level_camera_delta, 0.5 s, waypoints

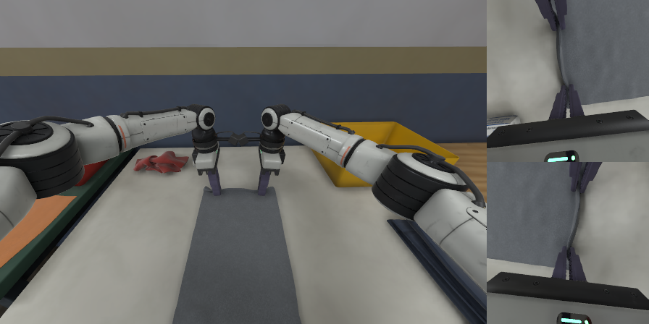R 62 435 446, -9 100 -1, -1 1 100, 7. L -89 435 446, 9 100 -1, 0 -1 -100, 8. Base. Head 0 35. Camera 452, 0 58 81, 100 0 0

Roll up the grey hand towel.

R500491495527501500501 L499492495527500500500 B500500500
